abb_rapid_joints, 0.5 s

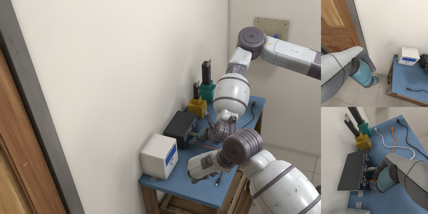R joints 141 13 -115 107 -110 99 46, 761 15 43, 79 3 -61, -27 -87 -40, 0, tips 23 44 153, 24 73 154, 9 56 78. L joints 131 86 -64 118 -88 84 -115, 617 423 294, 2 -42 -91, -91 -38 16, 10, tips 22 -37 153, 23 -79 155, 8 -55 93. Torso joints 272. Base. Camera 425 1249 1233, 29 -74 -61, -95 -29 -10
T_ROB_R: MoveAbsJ [141.4,12.8,-114.6,106.6,-110.1,98.7,45.9], vmax, fine, tool0;
T_ROB_R: g_MoveTo 0.2;
T_ROB_R: Set_thumb [23.2,43.9,152.7];
T_ROB_R: Set_index [24.1,72.8,154.4];
T_ROB_R: Set_middle [9.0,56.3,78.1];
T_ROB_L: MoveAbsJ [130.7,86.5,-63.5,118.1,-88.0,84.4,-115.1], vmax, fine, tool0;
T_ROB_L: g_MoveTo 10.0;
T_ROB_L: Set_thumb [21.6,-36.6,153.1];
T_ROB_L: Set_index [23.2,-79.4,154.7];
T_ROB_L: Set_middle [8.5,-54.6,92.7];
Set_torso [272.0];
Set_base [0.0,0.0,0.0];

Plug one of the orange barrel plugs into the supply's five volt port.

T_ROB_R: MoveAbsJ [141.3,12.8,-114.7,105.9,-110.3,98.4,45.3], vmax, fine, tool0;
T_ROB_R: g_MoveTo 0.0;
T_ROB_R: Set_thumb [24.2,51.2,150.7];
T_ROB_R: Set_index [25.2,65.7,152.4];
T_ROB_R: Set_middle [9.0,55.7,78.5];
T_ROB_L: MoveAbsJ [130.7,86.4,-63.5,118.1,-88.1,84.4,-115.1], vmax, fine, tool0;
T_ROB_L: Set_thumb [21.9,-36.8,153.5];
T_ROB_L: Set_index [23.5,-79.5,154.9];
T_ROB_L: Set_middle [8.4,-54.5,92.7];
Set_base [0.1,-0.1,0.0];
